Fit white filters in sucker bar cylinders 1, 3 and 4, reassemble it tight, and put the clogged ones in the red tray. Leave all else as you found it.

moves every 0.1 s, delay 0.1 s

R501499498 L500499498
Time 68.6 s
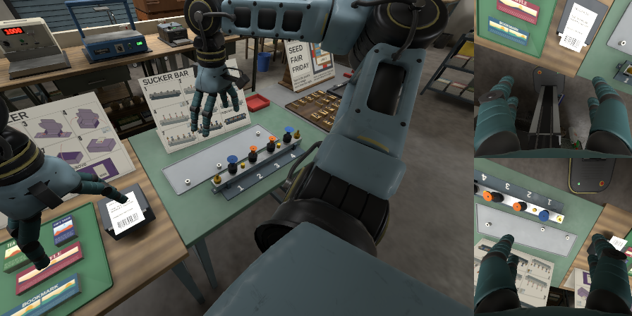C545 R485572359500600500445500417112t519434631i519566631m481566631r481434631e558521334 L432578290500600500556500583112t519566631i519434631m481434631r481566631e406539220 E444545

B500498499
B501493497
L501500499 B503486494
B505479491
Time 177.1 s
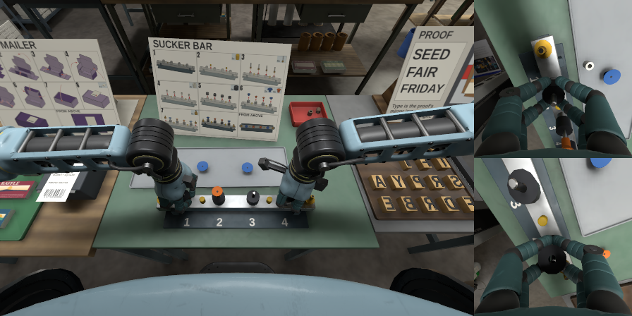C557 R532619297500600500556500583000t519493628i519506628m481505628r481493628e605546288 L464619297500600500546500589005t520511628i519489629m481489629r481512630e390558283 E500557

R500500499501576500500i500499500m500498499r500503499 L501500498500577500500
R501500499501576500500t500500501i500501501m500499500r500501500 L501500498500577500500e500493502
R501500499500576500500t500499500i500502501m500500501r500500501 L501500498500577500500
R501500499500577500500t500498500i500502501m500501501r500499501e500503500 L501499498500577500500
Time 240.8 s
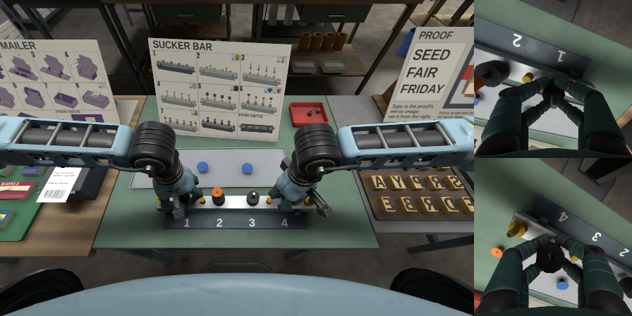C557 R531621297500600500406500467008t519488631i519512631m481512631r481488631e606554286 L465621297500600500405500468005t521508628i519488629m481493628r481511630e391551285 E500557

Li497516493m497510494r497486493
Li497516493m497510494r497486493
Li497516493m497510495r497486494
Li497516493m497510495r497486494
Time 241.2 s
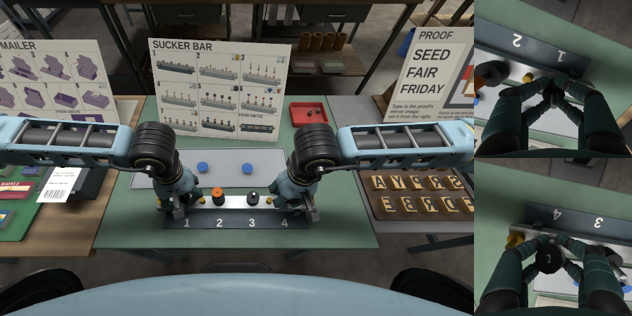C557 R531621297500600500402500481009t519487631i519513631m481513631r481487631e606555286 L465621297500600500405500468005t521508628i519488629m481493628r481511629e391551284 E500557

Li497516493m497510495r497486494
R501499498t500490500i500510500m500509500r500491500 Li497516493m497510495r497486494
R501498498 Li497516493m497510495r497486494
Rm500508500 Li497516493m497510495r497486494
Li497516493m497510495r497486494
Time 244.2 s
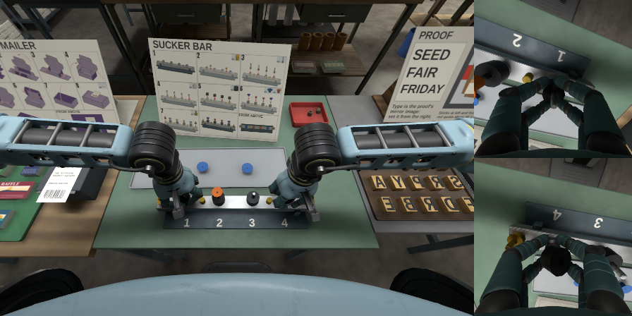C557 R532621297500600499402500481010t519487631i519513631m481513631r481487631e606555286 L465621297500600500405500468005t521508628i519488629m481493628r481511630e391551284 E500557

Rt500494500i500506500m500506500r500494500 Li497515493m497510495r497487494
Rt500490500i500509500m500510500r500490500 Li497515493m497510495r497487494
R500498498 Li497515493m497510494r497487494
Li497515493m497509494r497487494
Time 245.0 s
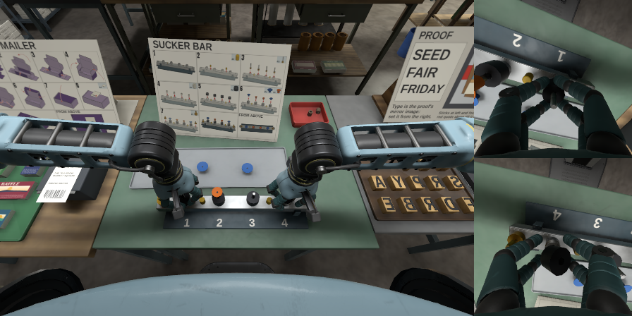C557 R532621297500600500402500480029t519477631i519522631m481522631r481478631e606554286 L465621297500600500405500468005t521508628i519488630m481493628r481511630e391551284 E500557

R500500498500451500500 Li497514494m497509495r497488495
R501499498500434500500 Li497514494m497508495r497488495
R500500498500426500500t500505500i500495500m500495500r500506500 Li497514494m497508496r497488495
R500500498500424500500e499493502 Li497514494m497508496r497488495
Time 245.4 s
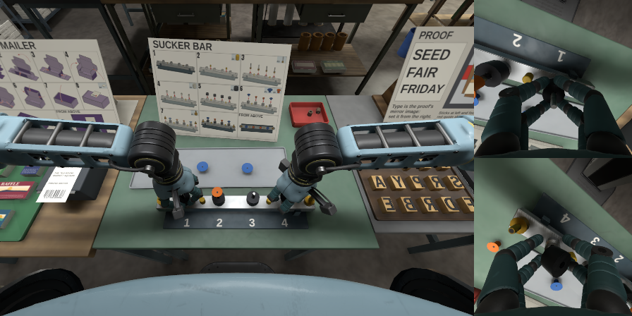C557 R532621297500600500426500432027t519478631i519521631m481522631r481478631e606553286 L465621297500600500405500468005t521508628i519488630m481493628r481511630e391551284 E500557

R500500498500423500500t500505500i500495500m500495500r500506500 Li497514494m497508496r497488495
R500499498500423500500t500505500i500495500m500495500r500505500 Li497514494m497508496r497488495
R500499499500431500500t500501500i500498500m500499500r500502500 Li497514494m497508496r497488495
R500499499500473500500t500505498i500492497m500493497r500508497 Li497514494m497508496r497488495
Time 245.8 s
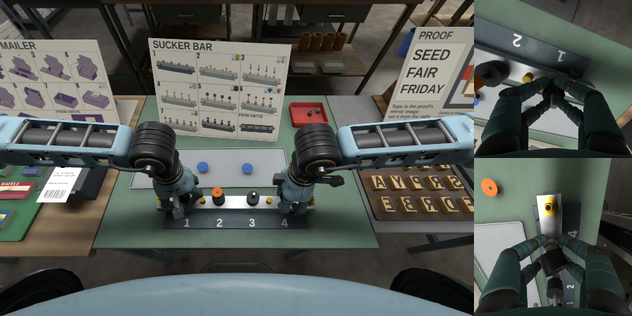C557 R532621297500600500506500400014t519485631i519515631m481516631r481485631e606551287 L465621297500600500405500468005t521508628i519488630m481493628r481511630e391551285 E500557

R500500498500521500500t500502500i500498500m500498500r500501500e501501500 Li497514494m497508496r497488495
R501500498501556500500t500505499i500493498m500493498r500507498 Li497514494m497508496r497488495
R501500498501571500500t500508497i500488495m500488496r500512495 Li497514494m497508496r497488495
R500499498500576500500t500499501i500502501m500501501r500498501e501505499 Li497514494m497508496r497488495
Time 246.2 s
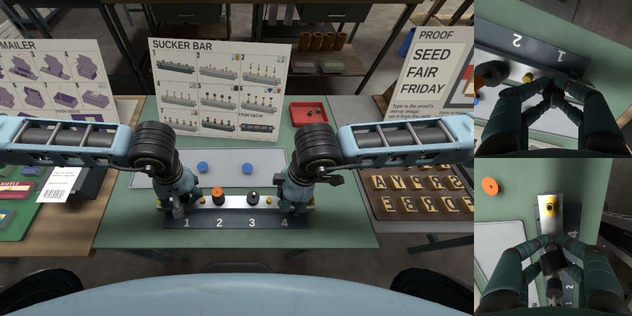C557 R532621297500600500487500401005t519489630i519510630m481511630r481490630e606551287 L465620297500600500405500468005t521508628i519488630m481493628r481511630e391551284 E500557

R500499498500577500500i500505502 Li497514494m497508496r497488495
R500500498500577500500t500495502 Li497514494m497508496r497488495
R500500498500573500500e501505499 Li497514494m497508496r497488495
R500500499500552500500 Li497514494m497508496r497488495
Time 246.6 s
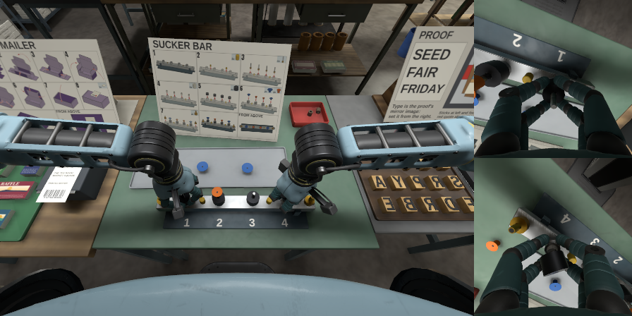C557 R532621297500600500415500448009t519487631i519512631m481512631r481488631e606553286 L465620297500600500405500468005t521508628i519488630m481493628r481511630e391551284 E500557

R500499498500528500500 Li497514494m497508496r497488495
Li497514494m497508496r497488495
R500499498 Li497514494m497508496r497488495
Li497514494m497508496r497488495
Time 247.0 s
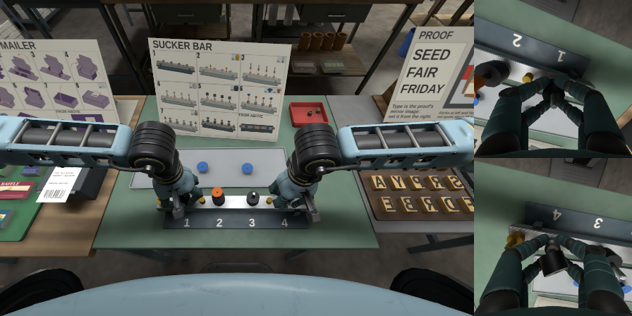C557 R531621297500600500402500481010t519487631i519513631m481513631r481487631e606554286 L465620297500600500405500468005t521508628i519488630m481493628r481511630e391551284 E500557

Li497514494m497508496r497488495
Li497514494m497508496r497488495
Rt500491500i500510500m500510500r500490500 Li497514494m497508496r497488495
Li497514494m497508496r497488495
R501498498 Li497514494m497508496r497488495
Li497514494m497508496r497488495
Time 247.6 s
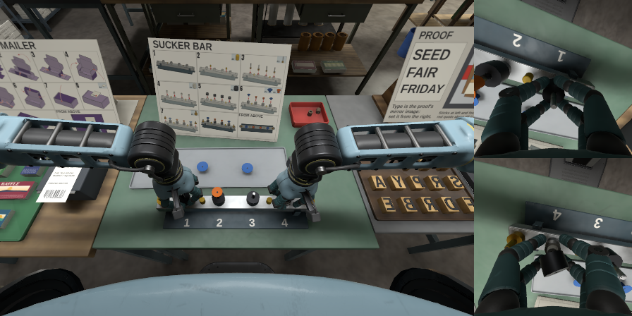C557 R531621297500600500402500480022t519481631i519519631m481519631r481481631e606554286 L465620297500600500405500468005t521508628i519488630m481493628r481511630e391551284 E500557

Li497514494m497508496r497488495
Li497514494m497508496r497488495
R500500499500491500500t500501500i500499500m500499500r500501500 Li497514494m497508496r497488495
R500500499500468500500 Li497514494m497508496r497488495
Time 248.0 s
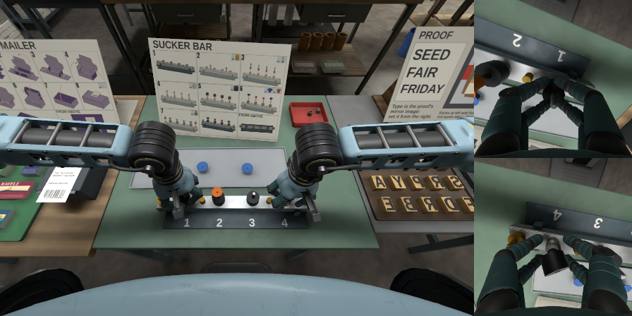C557 R532621297500600500402500480029t519478631i519523631m481523631r481477631e607554286 L465620297500600500405500468005t521508628i519488630m481493628r481511630e391551285 E500557

R500500498500445500500 Li497514494m497508496r497488495
R500499498501431500500e498494502 Li497514494m497508496r497488495
R500500498501425500500t500505500i500495500m500495500r500505500 Li497514494m497508496r497488495
R500500498500424500500 Li497514494m497508496r497488495
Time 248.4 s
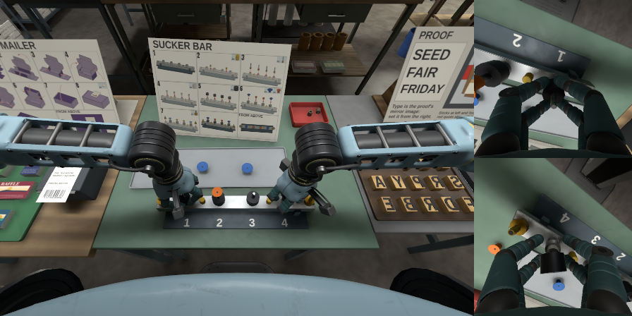C557 R532621297500600500424500436027t519479631i519522631m481522631r481478631e606553286 L465620297500600500405500468005t521508628i519488630m481493628r481511630e391551284 E500557

R500500498500423500500t500505500i500495500r500505500e499492502 Li497514494m497508496r497488495
R500499498500423500500t500505500i500495500m500495500r500506500 Li497514494m497508496r497488495
R500499499500441500500i500495500m500496500 Li497514494m497508496r497488495
R500499498500487500500t500504498i500495498m500495498r500506498 Li497514494m497508496r497488495
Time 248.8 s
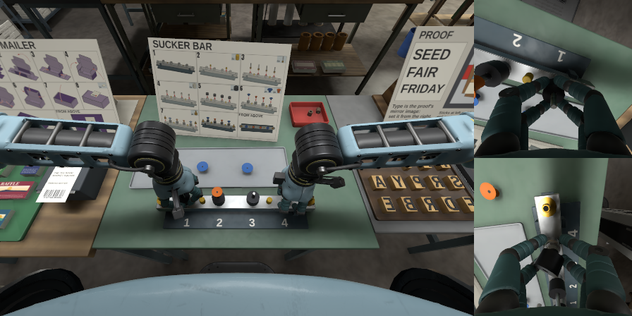C557 R532621297500600500502500400016t519485631i519516631m481517631r481484631e606551286 L465620297500600500405500468005t521508628i519488630m481493628r481511630e391551284 E500557

R500500498500533500500t500501500i500498500m500498500r500502500 Li497514494m497508496r497488495
R500500498501563500500 Li497514494m497508496r497488495
R500500498500574500500e499504500 Li497514494m497508496r497488495
R500499499500577500500 Li497514494m497508496r497488495
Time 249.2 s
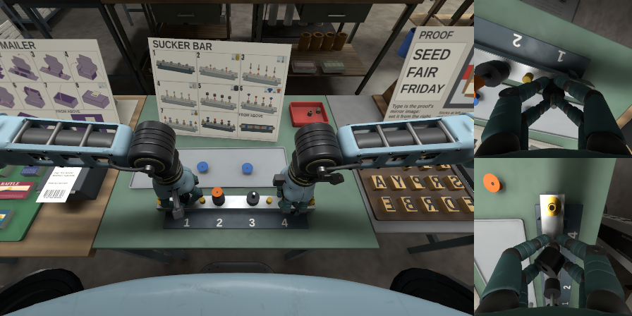C557 R532621297500600500491500400009t519487631i519513631m481513630r481487631e606552286 L465620297500600500405500468005t521508628i519488630m481493628r481511630e391551284 E500557

R500499499500577500500 Li497514494m497508496r497488495
R500499498500577500500 Li497514494m497508496r497488495
R500500498500568500500 Li497514494m497508496r497488495
R500500498501545500500 Li497514494m497508496r497488495
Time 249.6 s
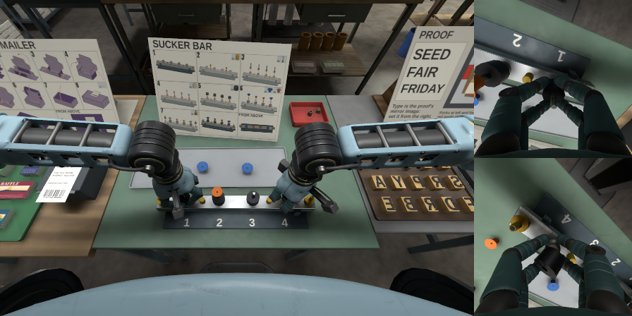C557 R532621297500600500411500454010t519487631i519513631m481513631r481487631e606554286 L465620297500600500405500468005t521508628i519488630m481493628r481511630e391551284 E500557

Li497514494m497508496r497488495
Li497514494m497508496r497488495
Li497514494m497508496r497488495
Li497514494m497508496r497488495
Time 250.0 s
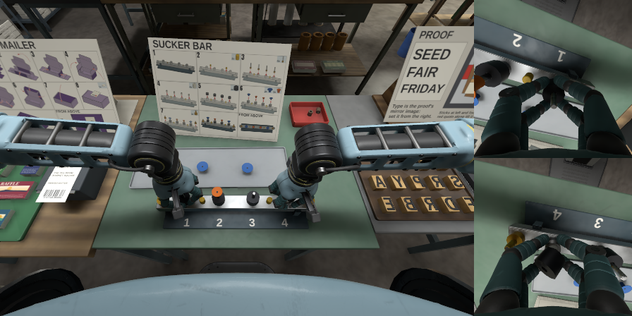C557 R532621297500600500402500481010t519487631i519513631m481513631r481487631e606555286 L465620297500600500405500468005t521508628i519488630m481493628r481511630e391551284 E500557

Rt500497500i500503500m500503500r500496500 Li497514494m497508496r497488495
Rt500490500i500510500m500509500r500490500 Li497514494m497508496r497488495
R500498498500500500500t500491500i500509500 Li497514494m497508496r497488495
Li497514494m497508496r497488495
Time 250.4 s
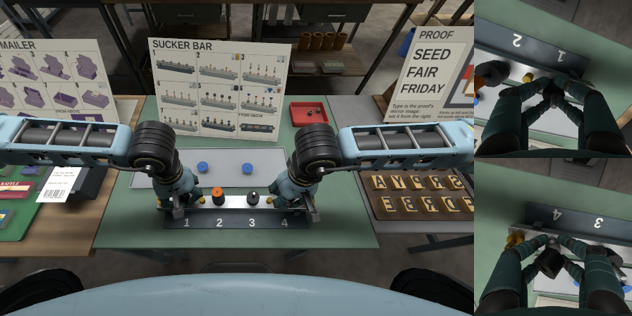C557 R532621297500600500402500481020t519481631i519518631m481518631r481482631e606555286 L465620297500600500405500468005t521508628i519488630m481493628r481511630e391551284 E500557

Li497514494m497508496r497488495
Li497514494m497508496r497488495
R500499499500498500500t500501500i500499500m500499500r500501500 Li497514494m497508496r497488495
R500499499500480500500i500499500m500499500e498495502 Li497514494m497508496r497488495
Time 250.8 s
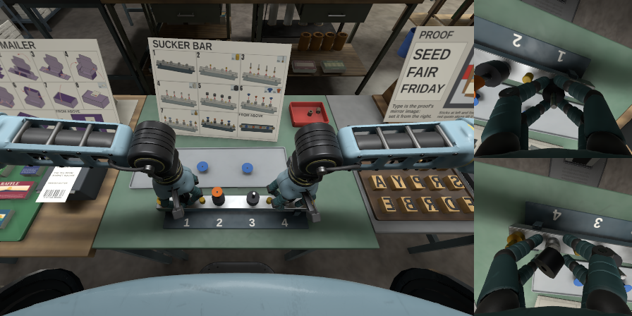C557 R532621297500600500402500480028t519478631i519522631m481522631r481477631e606555286 L465620297500600500405500468005t521508628i519488630m481493628r481511630e391551284 E500557

R500499499500456500500 Li497514494m497508496r497488495
R501500498500436500500 Li497514494m497508496r497488495
R501500498500427500500t500504500i500497500m500497500r500504500e499495501 Li497514494m497508496r497488495
R500500498500424500500t500505500i500495500m500496500r500506500 Li497514494m497508496r497488495
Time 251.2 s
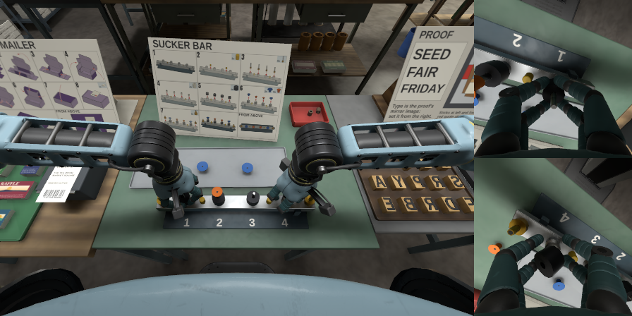C557 R532621297500600500423500436026t519479631i519521631m481521631r481479631e606553286 L465620297500600500405500468005t521508628i519488630m481493628r481511630e391551284 E500557

R500500498500423500500t500505500m500496500 Li497514494m497508496r497488495
R500500498500423500500t500505500i500495500m500496500r500506500e499493502 Li497514494m497508495r497488494
R500500498500426500500t500504500i500495500m500496500 Li497514494m497508496r497488495
R500499499501463500500t500501500i500499500m500499500 Li497514494m497508496r497488495
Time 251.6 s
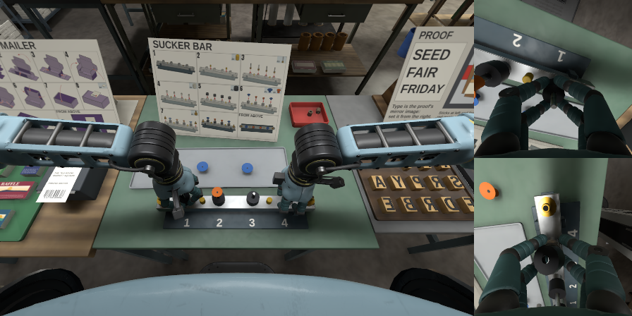C557 R532621297500600499513499401013t519486631i519515631m481516631r481486631e606551287 L465621297500600500405500468005t521508628i519488630m481493628r481511630e391551285 E500557

R500499498501512500500t500505498i500493498m500492498r500508497 Li497514493m497509495r497488494
R500499498501551500500t500501500i500499500m500498500r500501500e502504499 Li497514493m497509495r497488494
R500500498500570500500r500499500 Li497514493m497509495r497488494
R500500498500576500500m500501501e500504500 Li497515494m497509495r497487494
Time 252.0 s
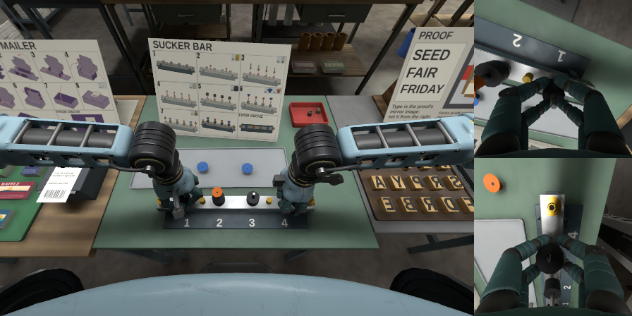C557 R532621297500600500491500400008t519488631i519512630m481512630r481490630e606552286 L465621297500600500405500468005t521508628i519488629m481493628r481511629e391551284 E500557

R500500498500577500500 Lt499495498i497515494m497510495r497486494
R500499498500577500500 Lt499495497i497515493m497510494r497486494
R500499498500575500500 Li497516493m497510494r497486494
R500499499500557500500e500502500 Li497516493m497510495r497487494
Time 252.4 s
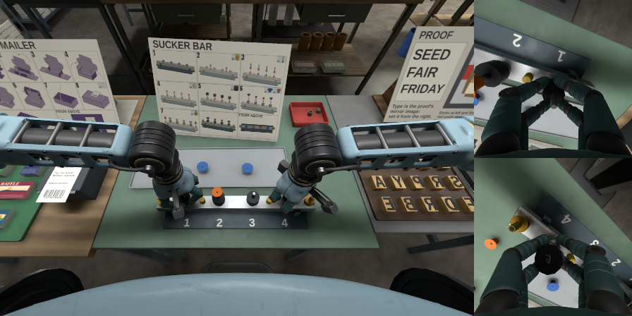C557 R532621297500600500417500445010t519487631i519513631m481513631r481487631e606553286 L465620297500600500405500468005t521508628i519488629m481493628r481511629e391551284 E500557

R501500499500533500500 Li497516493m497510495r497487494
Lt498495498i497516493m497510495r497486494
Li497516493m497510495r497486494
R500499498 Li497516493m497510495r497486494
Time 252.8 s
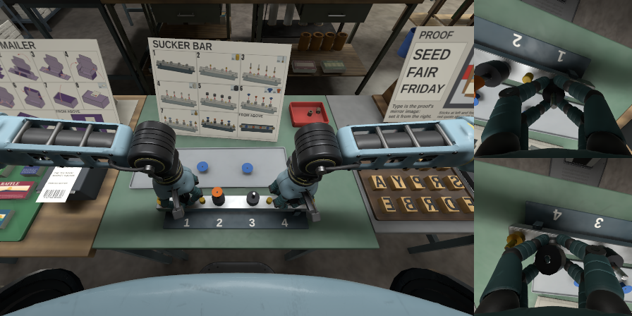C557 R532621297500600500402500481010t519487631i519513631m481513631r481487631e606554286 L465620297500600500405500468005t521508628i519488629m481493628r481511630e391551284 E500557

Li497516493m497510495r497486494
Rt500490500i500510500m500509500r500491500 Li497516493m497510495r497486494
R500499498 Li497516493m497510495r497486494
R500498498m500508500r500492500 Li497516493m497510495r497486494
Li497516493m497510495r497486494
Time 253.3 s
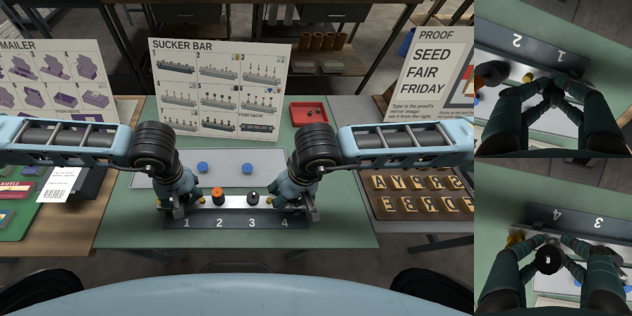C557 R532621297500600500402500481025t519479631i519520631m481520631r481480631e606554286 L465620297500600500405500468005t521508628i519488629m481493628r481511630e391551284 E500557

Li497516493m497510495r497486494
Li497516493m497510495r497486494
R500500498500491500500t500501500i500499500m500499500r500501500 Li497516493m497510495r497486494
R500500498500468500500 Li497516493m497510495r497486494
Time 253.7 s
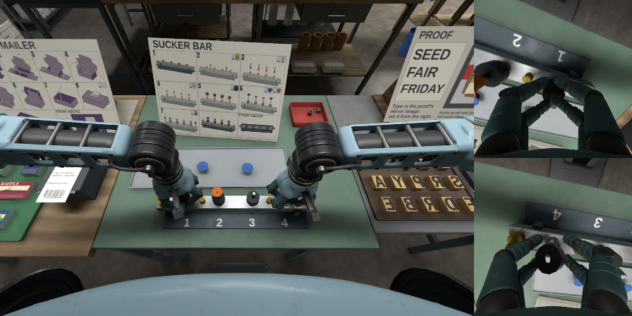C557 R532621297500600499402500479029t519477631i519523631m481522631r481478631e606554286 L465620297500600500405500468005t521508628i519488629m481493628r481511630e391551284 E500557

R500500498500445500500 Li497516493m497510495r497486494
R500500498501430500500 Li497516493m497510495r497486494
R500500498501425500500t500505500i500495500m500495500r500505500e498494502 Li497516493m497510495r497486494
R500499498500423500500 Li497516493m497510495r497486494
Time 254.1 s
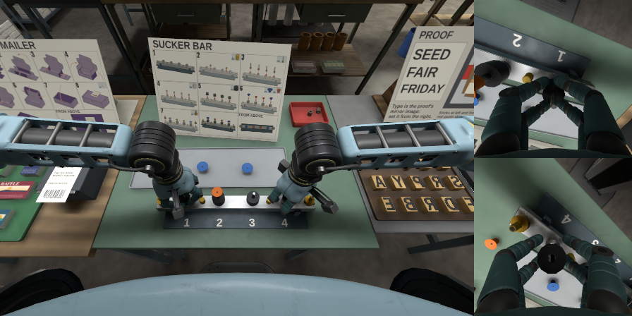C557 R532621297500600500431500428027t519478631i519522631m481521631r481479631e606553286 L465620297500600500405500468005t521508628i519488629m481493628r481511630e391551284 E500557

R500499499500423500500t500506500m500495500r500505500 Li497516493m497510494r497486493
R500499499500423500500t500505500i500495500m500495500r500505500 Li497515493m497510494r497486493
R500500499500441500500i500496500e499494502 Li497515493m497510495r497486494
R500500498500487500500t500503499i500495499m500495499r500505499 Li497516493m497510495r497487494
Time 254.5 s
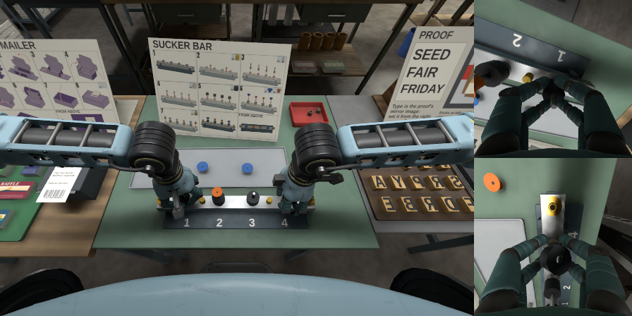C557 R532621297500600500513500401015t519485631i519516631m481515631r481485631e606551287 L465620297500600500405500468005t521508628i519488629m481493628r481511630e391551284 E500557

R500500498500533500500t500501500i500498500m500498500r500502500 Li497516493m497510495r497487494
R500499498501563500500 Li497516493m497510495r497487494
R501499498501574500500e500504499 Li497516493m497510495r497486494
R501500498500577500500 Li497516493m497510495r497486494
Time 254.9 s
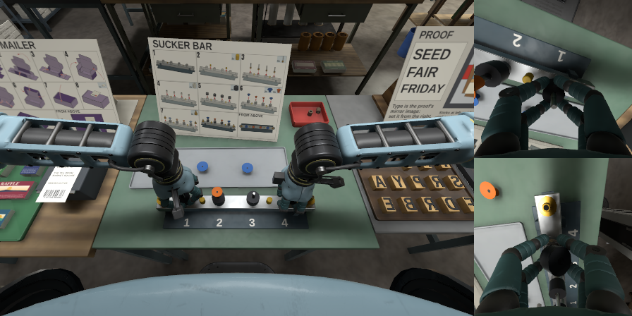C557 R531621297500600500480500402011t519487631i519513631m481513631r481487631e606551287 L465620297500600500405500468005t521508628i519488629m481493628r481511630e391551284 E500557

R500500498500577500500 Li497516493m497510495r497486494
R500500498500577500500 Li497516493m497510495r497487494
R500499498500568500500 Li497515493m497510495r497487494
R500499498500545500500e500502500 Li497515493m497510495r497487494
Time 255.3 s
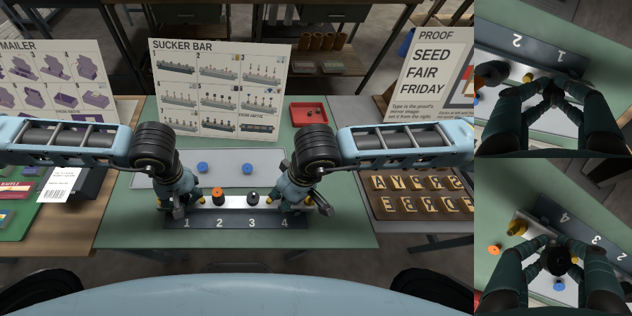C557 R532621297500600500407500463011t519487631i519513631m481513631r481487631e606555286 L465621297500600500405500468005t521508628i519488629m481493628r481511630e391551284 E500557

Li497515493m497510495r497487494
Li497515493m497510494r497486493
Li497515493m497510494r497486493
Li497516493m497510495r497486494
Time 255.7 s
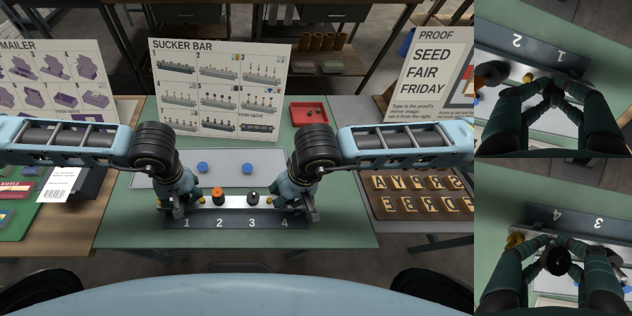C557 R532621297500600500402500481011t519487631i519513631m481513631r481487631e606554286 L465620297500600500405500468005t521508628i519488629m481493628r481511630e391551284 E500557

Rt500497500i500503500m500504500r500496500 Li497516493m497510495r497487494
Rt500491500i500509500m500510500r500490500 Li497516493m497510495r497487494
R500498499 Li497516493m497510495r497487494
Li497516493m497510495r497486494
Li497516493m497510495r497486494
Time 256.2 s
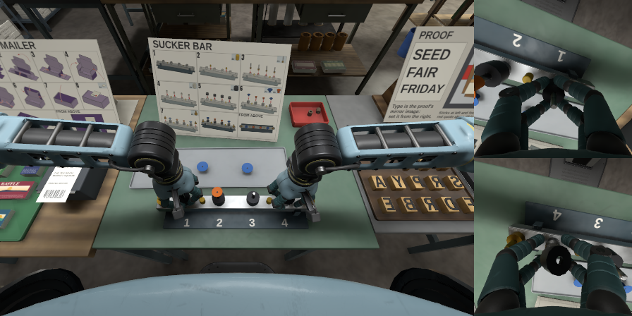C557 R532621297500600499402500481027t519478631i519521631m481521631r481479631e606554286 L465620297500600500405500468005t521508628i519488629m481493628r481511630e391551284 E500557

Li497516493m497510495r497487494
R500500498501499500500i500499500m500499500r500501500 Li497516493m497510495r497486494
R500500498501480500500i500499500m500499500r500501500 Li497516493m497510495r497486494
R500500498500456500500t500501500 Li497515493m497510495r497486494
R501499498500436500500 Li497515493m497510495r497487494
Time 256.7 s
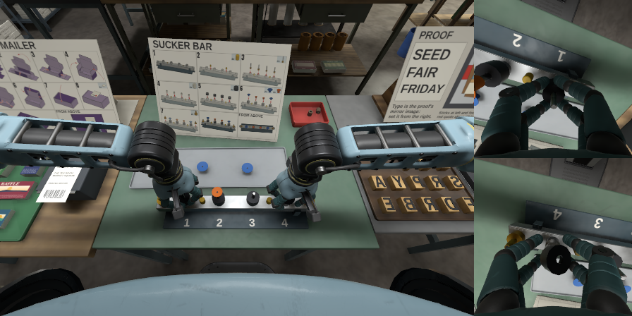C557 R531621297500600500403500476028t519478631i519522631m481522631r481478631e606554286 L465620297500600500405500468005t521508628i519488629m481493628r481511630e391551284 E500557

R500499498500427500500t500504500i500497500m500496500r500503500e499492502 Li497515493m497510494r497487493
R500500498500424500500t500506500i500496500m500495500r500505500 Li497515493m497510494r497487493
R500500498500423500500i500496500m500495500 Li497516493m497510495r497486494
R500500498500423500500t500506500i500496500m500495500r500505500 Li497516493m497510495r497486494
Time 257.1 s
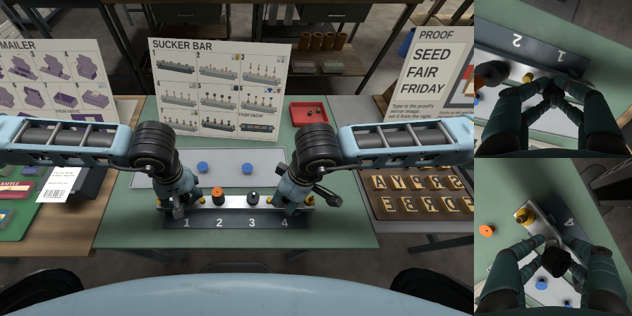C557 R532621297500600500449500414022t519481631i519519631m481519631r481480631e606552286 L465620297500600500405500468005t521508628i519488629m481493628r481511629e391551284 E500557

R500499498500426500500i500496500m500495500r500505500 Li497516493m497510495r497487494
R500499498500463500500t500501500i500499500m500499500r500501500e500496501 Li497516493m497510495r497486494
R500500498500512500500t500505498i500493498m500493498r500507498 Li497516493m497510495r497486494
R500500498501551500500t500501500i500498500m500499500r500501500 Li497516493m497510495r497486494
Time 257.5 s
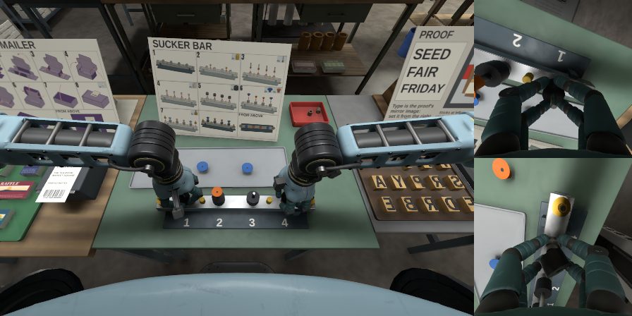C557 R532621297500600500525500403013t519487631i519515631m481514631r481486631e606551287 L465620297500600500405500468005t521508628i519488629m481493628r481511629e391551284 E500557

R500500498501570500500 Li497516493m497510495r497486494
R500499499501575500500t500498501r500499501e502504499 Li497516493m497510495r497486494
R501499499500577500500 Li497516493m497510495r497486494
R501499498500577500500 Li497516493m497510495r497486494
